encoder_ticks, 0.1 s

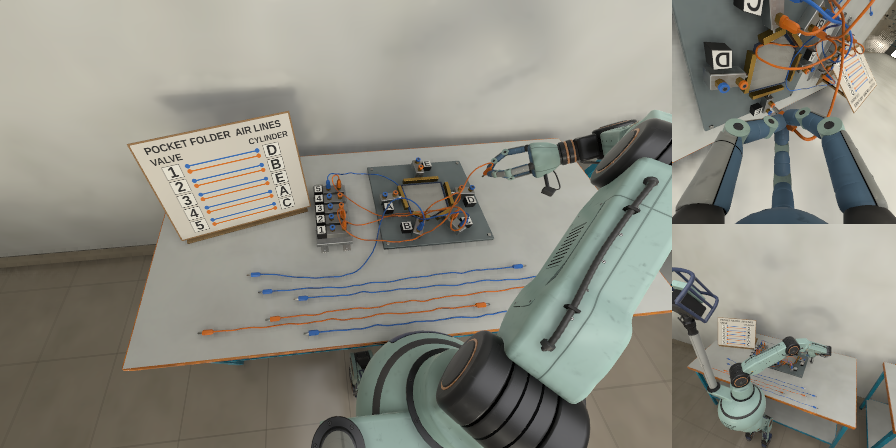R joints 47 62 58 47 91 -135, 507 -295 975, 24 76 -61, 16 59 79, 1, tips 0 -5 143, 10 2 145, -10 2 145. Torso joints 315. Base. Head -5 60. Camera 35 204 1551, 50 -4 -87, -9 -100 0
2579,2756,2704,2578,3081,507,1,0,-5,143,10,2,145,-10,2,145,315,0,0,2048,1991,2730

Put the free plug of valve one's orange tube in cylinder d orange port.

2551,2820,2648,2599,3059,517,2,0,4,138,-10,-6,133,9,-5,134,315,0,0,2048,1991,2729
